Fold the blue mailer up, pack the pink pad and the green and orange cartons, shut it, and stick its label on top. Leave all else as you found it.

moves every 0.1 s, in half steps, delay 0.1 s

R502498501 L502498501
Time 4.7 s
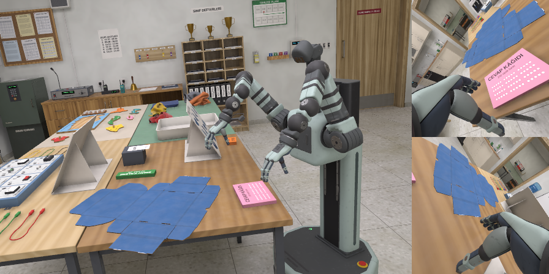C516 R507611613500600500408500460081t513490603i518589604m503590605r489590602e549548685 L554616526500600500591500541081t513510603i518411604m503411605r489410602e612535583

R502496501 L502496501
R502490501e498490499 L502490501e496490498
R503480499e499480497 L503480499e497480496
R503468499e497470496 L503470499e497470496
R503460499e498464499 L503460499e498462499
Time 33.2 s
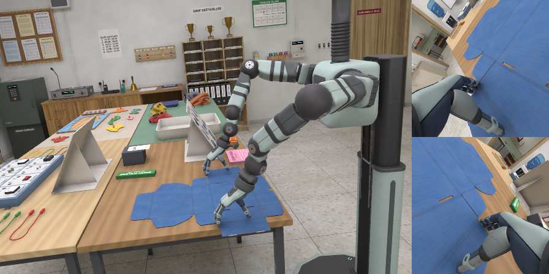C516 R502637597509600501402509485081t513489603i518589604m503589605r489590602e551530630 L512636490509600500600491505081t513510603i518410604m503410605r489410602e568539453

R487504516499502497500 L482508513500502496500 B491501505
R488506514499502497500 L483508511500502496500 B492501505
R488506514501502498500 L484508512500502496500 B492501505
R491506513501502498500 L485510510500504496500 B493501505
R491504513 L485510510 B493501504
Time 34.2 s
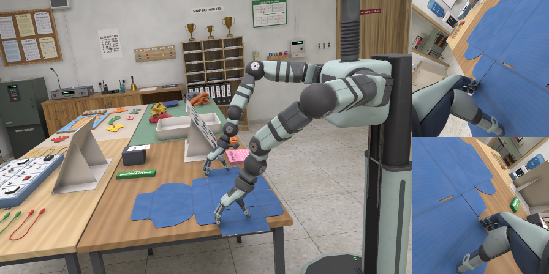C516 R502637597509600501401509485081t513489603i518589604m504590605r489590602e557532627 L512636490509600500600491505081t513510603i518410604m503411605r489410602e573540457

R497504505 L495510504 B497500502
R497504505499502497500 L498510504m500501502 B498500502
R497506505 L501510503 B498500502
L502510501
hold
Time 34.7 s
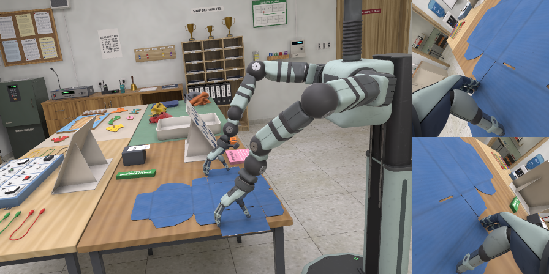C516 R502637597509600501401509485081t513489603i518589604m503589605r489590602e558532627 L512636490508600500600492505081t513510603i518410604m503411606r489410602e574540458

R498504504 L502510501501502494500 B499500500
R494504506 L495510504 B497501501
R493506510502502496500 L489512508500502496500 B494501503
R490506515 L484512512500502496500m501500500 B492501505
R486506518501504498500m499502500 L478512515501504494500m501499500 B489501507
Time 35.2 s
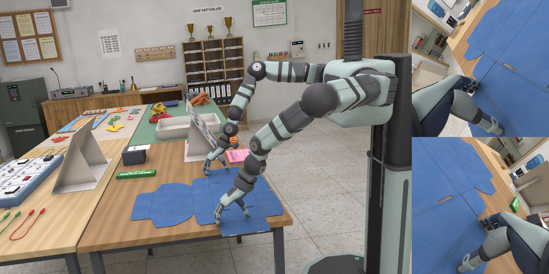C516 R502637597509600501401509485081t513489603i518589604m504589605r489590602e559533626 L511636490508600500600492505081t513510603i518410604m503412606r489410602e574540459

R480506521499504497500m499501500 L472512519501504494500m501499500 B488502508
R478506524499504497500 L468510521500504496500 B486502508
R476506523501504498500 L466512521500504496500 B485502509
R475506525501504498500 L465512522500504496500m501498500 B485502509
R478506524502504496500 L465510522501504494500 B485502509
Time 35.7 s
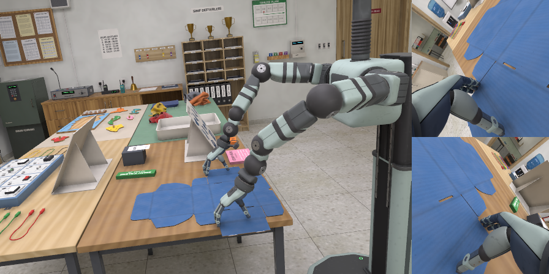C516 R502637597509600501401509485081t513489603i518589604m503589605r489590602e563535624 L512636490508600500600492505081t513510603i518410604m504411605r489410602e579542463

R478506524499504497500 L466510521501504494500 B486502509
R480506521499504497500 L472512519500504496500m500498501 B487502508
R484506517 L478512515500504496500 B490501506
R489506512501502498500 L484510512 B492501505
R493506510501502498500 L489512508 B495501504
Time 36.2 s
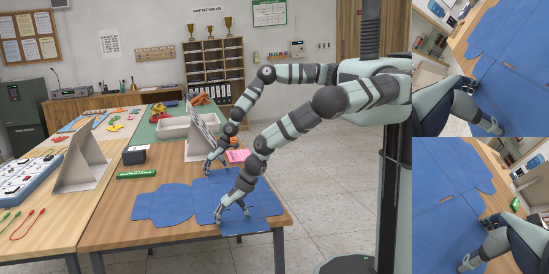C516 R502637597509600501402509485081t513489603i518589604m503590605r489590602e568538621 L512636490509600500600491505081t513510603i518410604m504410605r489410602e584544468

L497512505m499499501
L502512501
Rm500500501
hold
Rm500501501
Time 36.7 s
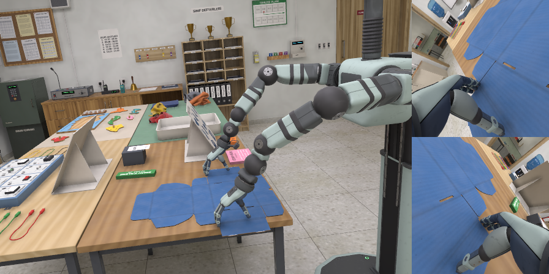C516 R502637596509600501401509485081t513489603i518589604m503590605r489590602e569538620 L512636490509600500600491505081t513510603i518410604m503411605r489410602e585545470

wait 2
R504502500500500500500 L504502500500500500500
R517502502 L518502501
R533502502 L533504502
R550502504 L550502504
R561500505m500497500 L561500505
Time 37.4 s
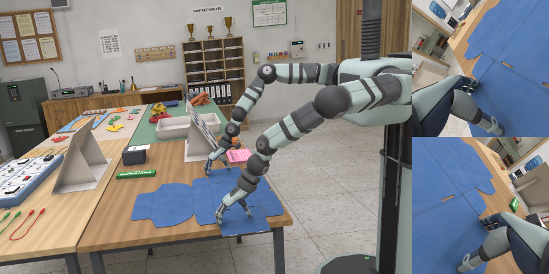C516 R504637597507600501401508485081t513489603i518590604m503593605r489590602e569536622 L514636490507600500600493505081t513510603i518410604m503406605r489410602e586543467

R562500506m500496500 L562500506m500504501
R562500508m501496500 L562500508m500505501
R560500507m501496500 L560500507m500505501
R560502507m501497501 L561500505m500505501
R559502504i500499500m500497501 L561500505501500498500
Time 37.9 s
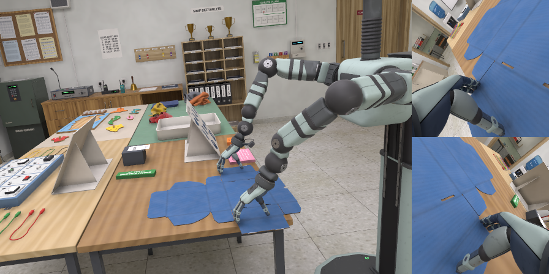C516 R519637598508600501401508485081t513489603i518590604m503590605r489590602e572530628 L529636491508600500600492505081t513510603i518410604m503408605r489410602e591539459

R554500504 L556500505m501504500
R547500505 L547500505
R536502505 L537500504
R519502503 L519502503
Ri500501500 L506502501m500501500
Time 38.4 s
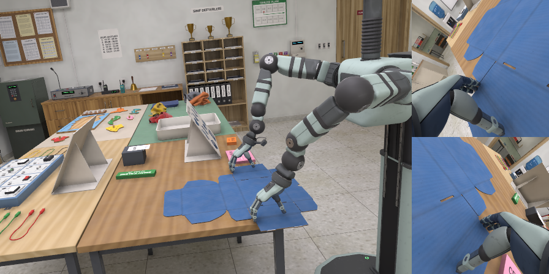C516 R532637599508600501401508485081t513489603i518589604m503589605r489590602e574527632 L542636492508600500600492505081t513510603i518410604m504412605r489410602e595537455

R503504499 L502502501m500500501
hold
Lm500499500
Ri500499500 Lm500499500
R502494496 L498494499501502498500
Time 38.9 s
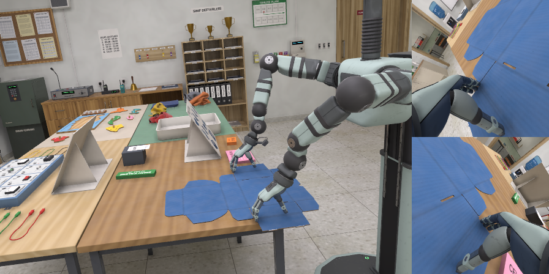C516 R533637599508600501401508485081t513489603i518590604m503590605r489590602e574527632 L543636492508600500600492505081t513510603i518410604m504412606r489410602e595537454

R501474489500496500500 L492474494502506501500m500499500
R504462475500490500500 L483462484503512506500
R515470460499482502500m500501500 L482472474504522509500m500499500
R524486447498478504500 L479488466505528512500
R527496442497476505500 L478496461506532514500
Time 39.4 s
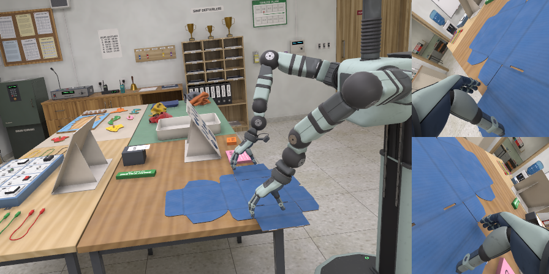C516 R534632595507600502403508479081t513489603i518589604m503588606r489590602e575522631 L540631490505600501600495496081t513510603i518410604m504411605r489410602e599534450

R527498442497476505500 L477498463508532515500
R528496444498478504500 L479498464508532515500
R528496444496478503500 L479496464506532514500
R529496445496476503500 L479496464506532514500
R529496445497476505500 L479496464506532514500
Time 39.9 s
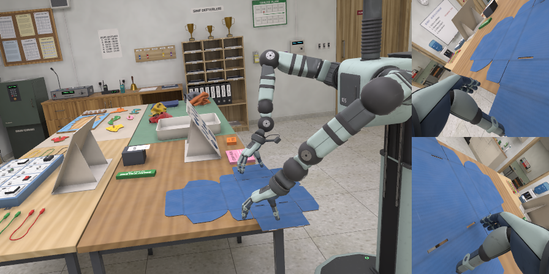C516 R540631579503600501409503458081t513489603i518589604m503589606r489590602e573522625 L533630480493599507594509467081t513510603i518410604m504410606r489410602e607538443

R528496444497476505500e493508478 L477498463508532515500
R527496446498478504500e493510478 L477498463508532515500
R527496446498478504500 L476498464506530514500
R527500446498478504500 L477496467506530514500
R526508451496478503500 L480496469506528514500
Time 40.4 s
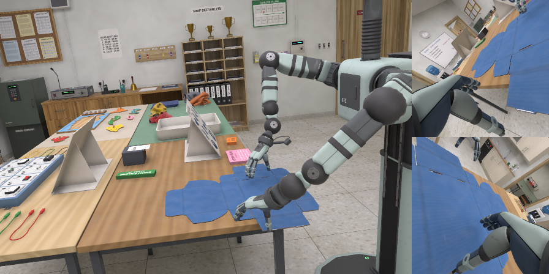C516 R547630564500600500420499440081t513489603i518589604m503589606r489590602e572523618 L526630470483597516578523442081t513510603i518410604m504410606r489410602e607544443

R520520463496484503500 L485496476505524512500
R512534482498492504500 L492496489
R505534496499498502500 L500498500
R503520504 L503498504500500500500
hold
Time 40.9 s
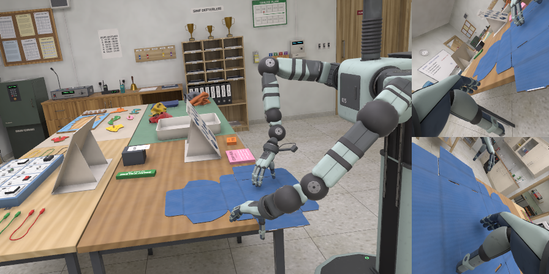C516 R551636556497600498428497431081t513489603i518589604m503589606r489590602e569529613 L523629464479595523566531431081t513510603i518410604m504410606r489410602e605551445

hold
R502500501
Lt502491501i501489495m500488497r499489495
Lt503482502i502490495m500483494r498484493
Lt504471502m500483494r497484492
Lt504464499i502493496m500484492r497485490
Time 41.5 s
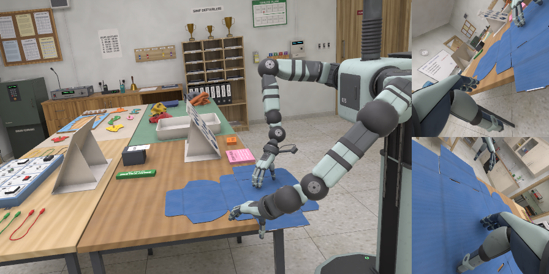C516 R551637556497600498427497431081t513489603i518589604m503589606r489590602e569530613 L523629464479595523566531431081t514502605i519403601m504401603r489401599e605552445

Lt504462493i502490494m500486492r498486489
Lt504462484i501490493m500488492r499487489
Lt504466480m500492495r499491492
Lt504472478i500494495m500494496
Lt503481480m500496497
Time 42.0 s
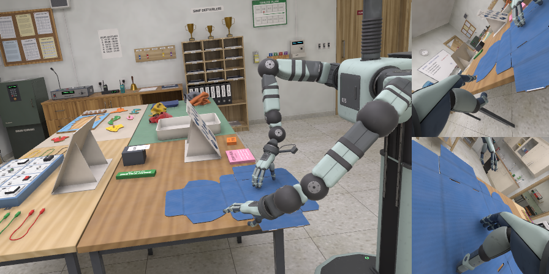C516 R551637556497600498427497431081t513489603i518589604m503589606r489590602e569530613 L523629464479595523566531431051t520449593i521392594m503380592r486380584e605552445

Lt501489486i501494495m500496497
Li501495495m500496497r500500499
Li501495495
Lt499499499i501495494m500497497r500500499
R502500501
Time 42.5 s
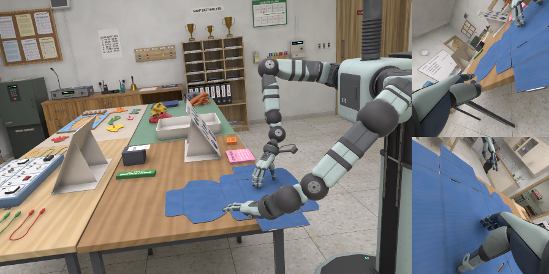C516 R551637556497600498427497431081t513489603i518589604m503589606r489590602e569530613 L523629464479595523566531431038t523430574i522386589m503373587r485378582e605552445

R502506501 Li500495494
R502510501 Li500495494r500500501
R501510503
R503510504501498503500m500501500 Lt500501500i501495494
R504510505500498509500 Lt499502502i501495494
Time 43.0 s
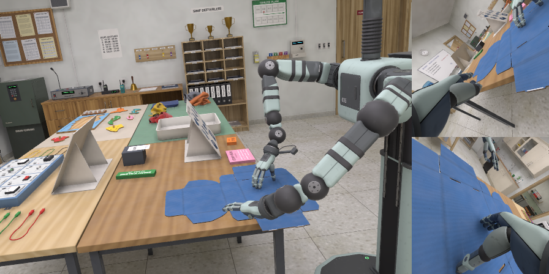C516 R551638556497600497427496431081t512489603i518589604m503588605r489590602e569531613 L523629464479595523566531431041t523430573i522382585m503371585r485378581e605552445

R507508504499500515500 Lt499502503
R509508505499500522500t500502501m500502500 Lt499503503i500498497
R511508506497500528500t501503501 Lt499503505
R511510506497500530500 Lt499504505
R511512506498500529500t501504501 Lt499504505i500498498
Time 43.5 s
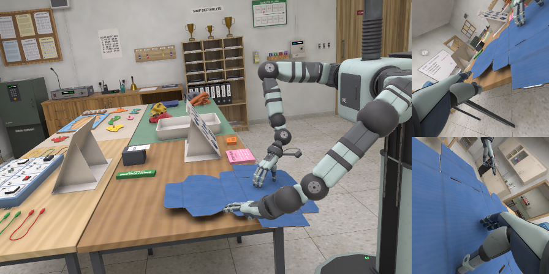C516 R551638556482598496429484431081t512488602i518589604m503590605r489590602e568534612 L523629464479595523566531431045t521433577i522379581m503371585r485378582e604552445

R509512505497500526500 Lt499503505
R506512506497500523500t502503501m501499500 Lt500502504
R504514505498498521500t504503501 Li500501500
R503514504499498515500 Lt500501503i500501501
R500512504m501497500 Li500501501
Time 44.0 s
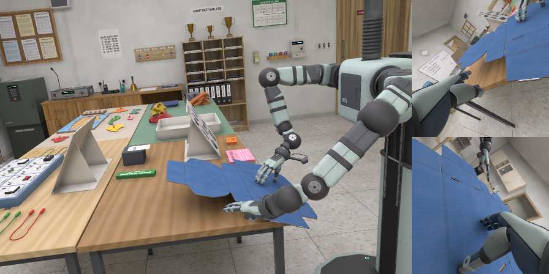C516 R553637556461592495434468432081t511489603i518589604m503592604r489590602e568540604 L523629464479595523566531431050t521437584i522378580m503371585r485378582e604552445

R498512504498500504500m502496501
Rt504502501m502495501 Lt500500502
Rt504502501m501494502
Rt505502501
Rm501493502 Lt499500501
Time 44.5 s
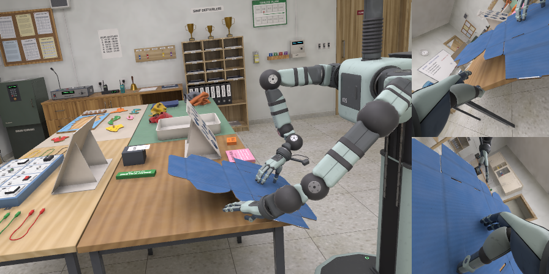C516 R553637556458591494435466432081t511490603i518589604m503593604r489590602e568541601 L523629464479595523566531431050t520438587i522379581m503371585r485378582e604552445

Rt505503501
Rt506503501m501493502
Rt506504501m501492502
Lt500500499
Rt506505501 Lt500499499
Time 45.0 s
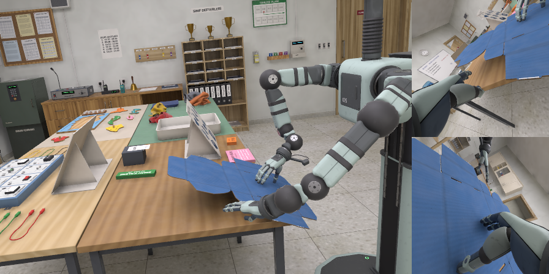C516 R553637556458590495435466432081t512489603i518589604m504592605r489590602e568541601 L523629464479595523566531431050t520438588i522379581m503371585r485378582e604552445

Rm500492501
Rt507506501 Lt500499499
hold
Rt507506501
R497514501t507504501
Rt507503500
Rt507502500m499493501
Rt508502500
hold
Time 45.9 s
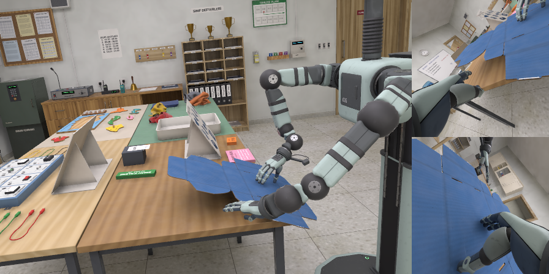C516 R553637556458591495436466431081t512490603i518589604m504589605r489590602e568541601 L523629464479595523566531431049t520436586i522379581m503371585r485378582e604552445

Rt509504501 L492508514502502501500
L472526539504508505500
L458540561506514506500
L454542573505516507500
Rt509504501 L461534577504514505500
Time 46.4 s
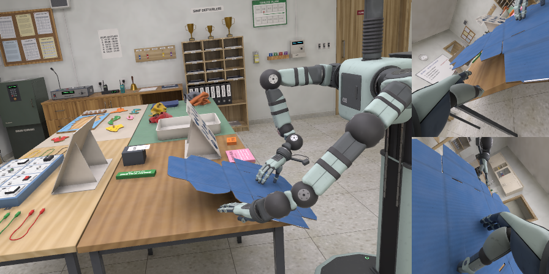C516 R553637556458591495436466431081t512490602i518589604m503589605r489590602e568541601 L517635473478594527560535428049t520436586i522379581m503371585r485378582e599560451

Rm500494502 L473520581503512504500
L481506585501512503500
L485500587500512500500
Rm500495501 L485498587500512500500
Rt508504501 L486498586500512500500
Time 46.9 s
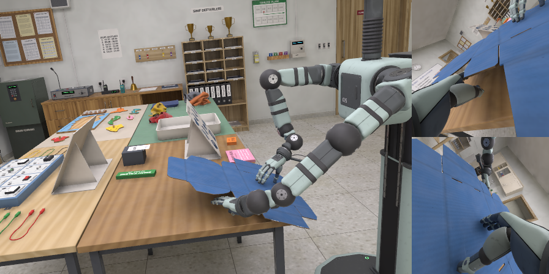C516 R553637556458591495436466431081t512490602i518589604m504589606r489590602e568541601 L510638495480593531550537422049t520436586i522379581m503371585r485378582e592570466

L489498571500510500500t499506505
Rm499495501 L495500538t499509507
Lt499510507
Rt507504501 Lt500503502
Lt500496498
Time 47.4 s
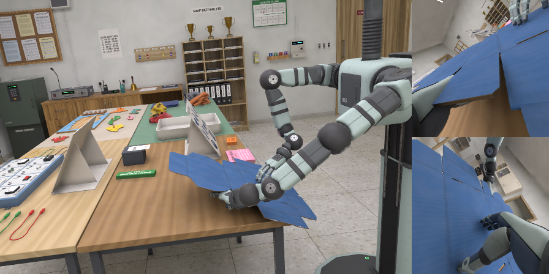C516 R553637556458590494436466431081t512490602i518589604m503589605r489590602e568541600 L508638506482593533546538420057t519445593i522379581m503371585r485378582e589571473

Rm500496501 Lt501493495
Lt501493494
R495506502499500493500 L501500503
R492500502501500482500t507504501 Lt500497496
R487502502500502475500 Lt500498497
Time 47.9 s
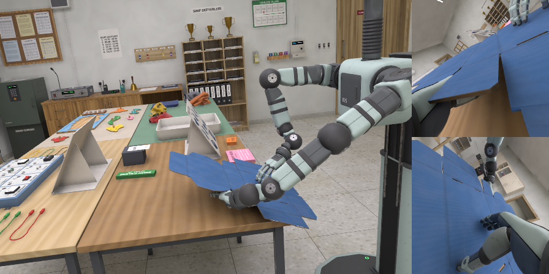C516 R553637556461592494435468431081t515491603i518589604m503588605r489590602e568540602 L509639506482593533546537420050t520437587i522379581m503371585r485378582e589571473

R486510504503502470500t501503500m500499501
R486516504505500466500t497499500 Lt500499499
R488518505505500464500t495499500m499502501 L502496501499500502500t500500501
R490520506505502464500t495498500 L500496500i500501501
R493522505505502469500t495498500m500503501 Lt500502503
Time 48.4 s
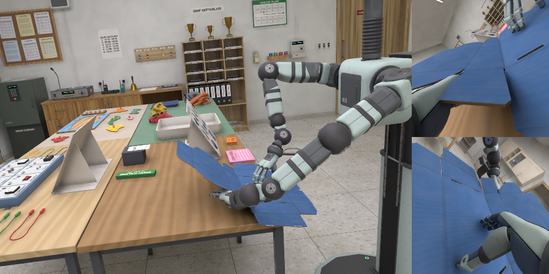C516 R551637556485599495429486431081t516492603i518589604m503586605r489590602e568534613 L509639506481593532546537419048t520436585i522379581m503371585r485378582e589571473

R496522507505500478500t496500500m500504501 Lt499509507
Rm501506501 Lt499509507
R503520506m501507501 Lt498510507i501500499
R503522506t497502500m502507501 Lt498510507i501499499
Rm502508501 Lt499511506i501498498
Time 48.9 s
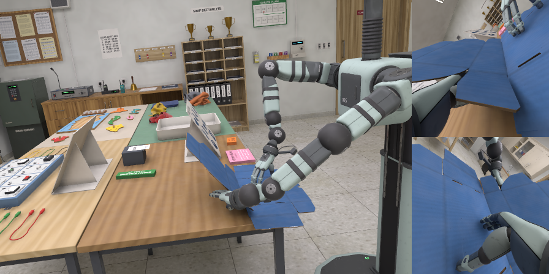C516 R550638556495600496427494432081t514491603i518589604m502586605r489590602e569532614 L509639506481593533546538419057t518446593i523380582m503371585r485378582e589571473

R503524506t496503500m502509501
Rt496503500
R503524504t496504500m502510500
Rm503510499
Rt496503500m503510499
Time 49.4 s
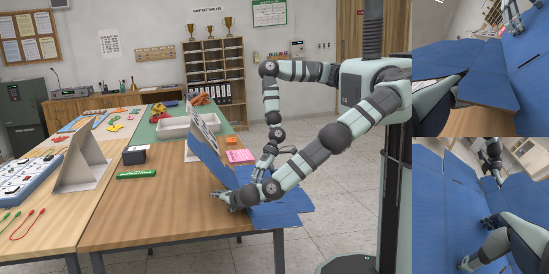C516 R550638556495600496427494432081t514492603i518589604m502587606r489590602e569532614 L509639506481593533546538420068t518455598i523378580m503371585r485378582e589571473

Rm503511499
hold
hold
Rm502503500 L493466496495512497500
Rm502502500 L489436492490524497500
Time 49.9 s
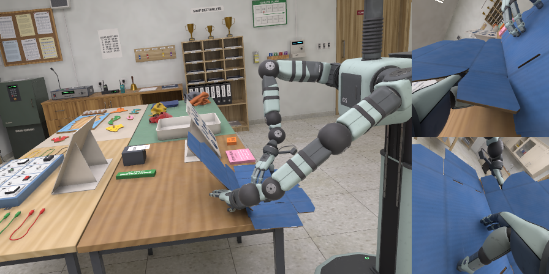C516 R550638556496600496427495432081t513491603i518589604m504595605r489590602e569532613 L509638506482593533545537419068t518455598i523378580m503371585r485378582e589571473

Rt496503500m502500500 L505426491490532497500t501499499i499501501
Rm503498501 L532440495491536495500t503496498
Rm502497501 L551458493488536496500
Rm502495502 L557474494486534497500t502497499
Rm502494502 L539488498490522497500
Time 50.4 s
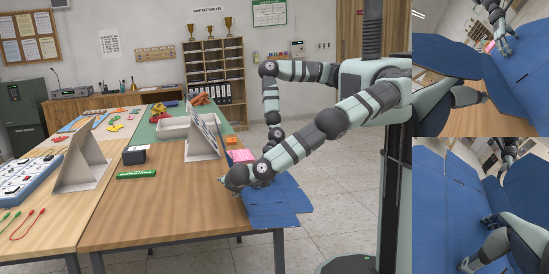C516 R550638556497600497427495432081t513491602i518589604m503596604r489590602e569532613 L515624504493596528520528406064t520452597i522379581m503371585r485378582e586560471

Rm502493502 L515496501
Rm502492502 L504500502i502500500
R505524507m502491502
Rm502491502 Li503501500
Rm502490503
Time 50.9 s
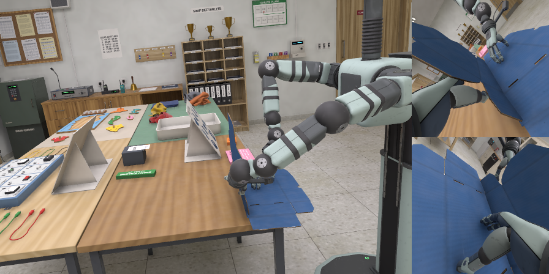C516 R549638555497600497427496432081t513490602i518589604m503595604r489590602e569532613 L519623504496597525514525404064t521451597i523380581m503371585r485378582e586554469

Rm502489503 Li502500500
Rm502488503 L514500503496506500500
Rt496505501m502487503 L541502504485518499500i500501502
Rm502487502 L563506504476522498500i499501502
Rm501487502 L571512506467518498500t502496498i498501502
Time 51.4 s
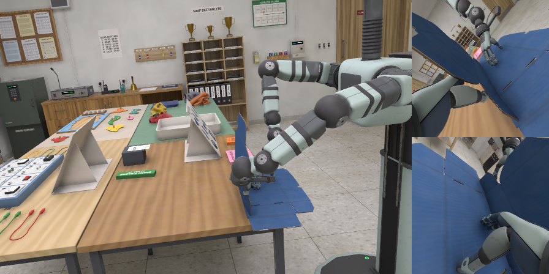C516 R549638555497600497427496432081t513489602i518589604m504592605r489590602e569532613 L524623504499598519507519402063t521451597i523380582m503371585r485378582e585550469

Rt496506501 L569514507463508496500t503495497
Rm500487502 L563516509462496495500i501501501
L556516510466490495500i502498496
R502526510 L546514511475490496500t504497499i504496494
Rm497487503 L528510508491496495500i506496494
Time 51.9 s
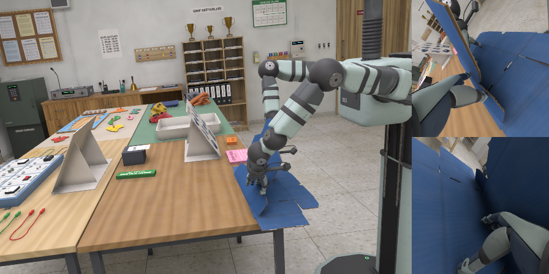C516 R550638555497600496428495431081t511487602i518588604m508591604r489590602e569532613 L537625504500599489508489401061t519449596i520380582m503371585r485378582e584526476

R499524511m495488503 L495506504513506498500i508496494
Rt499508501 L465502502530512500500i510496494
R497524510m494488503 L441500496538508502500i509497494
R497522510t500507502m494488503 L427506488533498502500i498502502
Rt500507502i500501500 L424516477523484503500t501499499i492505506
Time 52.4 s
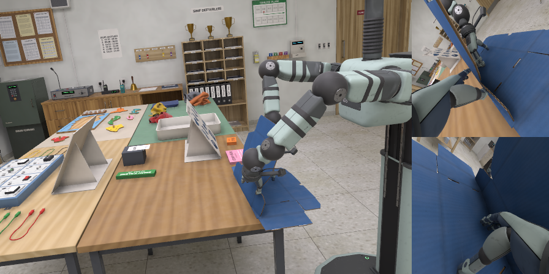C516 R550638555497600496428495430081t510488602i518588604m507588605r489590602e569532613 L530625503500600507506507400061t523447595i528375575m503371585r485378582e584535472

R499522511t501506502m495490502 L434524458514472503500i488511512
R500524513t502507502m494491502 L460520447508472502500i492508509
Rm494492502 L486510463502482501500i499503503
Rt502507502m494493501 Li505497497
Rt503507502m494493501 Li510493492
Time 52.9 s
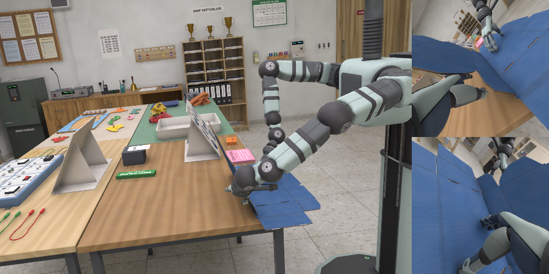C516 R550638555496600496429495430081t510488602i518589604m505587606r489590602e569532613 L519629494496599516523516404055t524446594i517384586m503371585r485378582e586555468

Rm494494501 Li512492490
R502524513t503506501m495495501 L500500500i511494491
Rm495496501 L499502472500490500500i506497495
Rt503506501m496497501 L500506436498480499500i498500501
Rt503505501 L511504413498474499500i493503505
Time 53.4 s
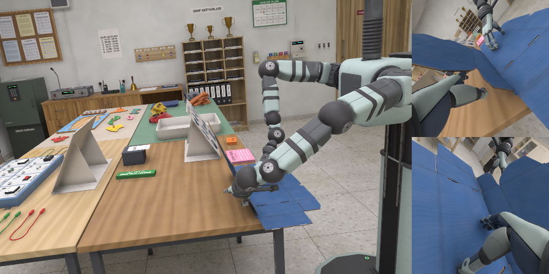C516 R550638555497600496429495430081t512489602i518589604m502587605r489590602e569532613 L519629490496599515528516405060t524446594i531376575m503371585r485378582e587554467

Rm497497501 L521496409498474499500i492504506
Rt504505501 L534486416497476501500
Rm498498501 L547478425496480498500
L563468438496484498500
Rm498499502 L572462455498488499500
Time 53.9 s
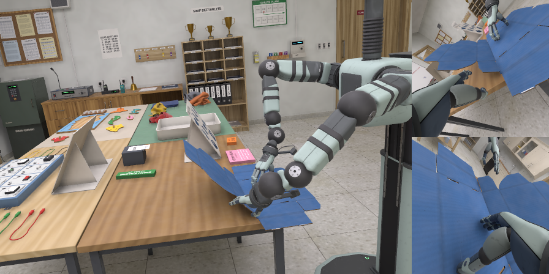C516 R550638555497600497429496430081t512489602i518589604m502587605r489590602e569532613 L527626468494599512547514413058t524446594i523379581m503371585r485378582e595546454

Rt504505501 L553472476500492500500
Rm498500502 L522488493
Rm499500501
hold
Rt504504501
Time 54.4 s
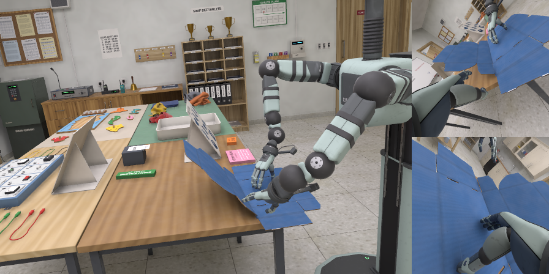C516 R550638556497600497428495430081t512489602i518589604m503588606r489590602e569532613 L536622463493599512551514415058t524446594i523379581m503371585r485378582e602534447

Rt504504501m498501501
L498500499
Rm498502500 L496500498
hold
hold
Rm498503500
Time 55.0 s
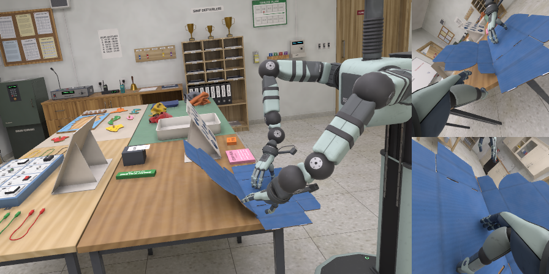C516 R550638556497600497428496430081t513489602i518589604m503588605r489590602e569532613 L536622463493599512551514415058t524446594i523379581m503371585r485378582e602535447

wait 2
Rm499503500
Rm499504500
hold
Rm498504501
hold
Rm498505501
hold
R502512505m498505500 L530504503502500501500
R502496505 L573508503504498502500
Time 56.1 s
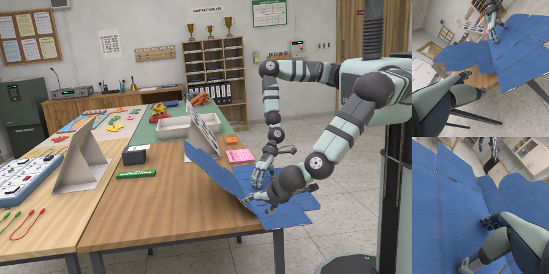C516 R550638556497600497428496431081t513490602i518589604m503589606r489590602e569532613 L536622463493599512551514415058t524446594i523379581m503371585r485378582e602535447

R497482505501496498500 L602510505505496503500e556464464
R495474504500488500500t501501501m500500499 L610510507505496503500
R491478509499478502500t497498501m501497500 L608512510505498503500
R483490511499468502500t497497500m502497500 L602514514505500503500
R475498514500462500500 L594516514507500504500
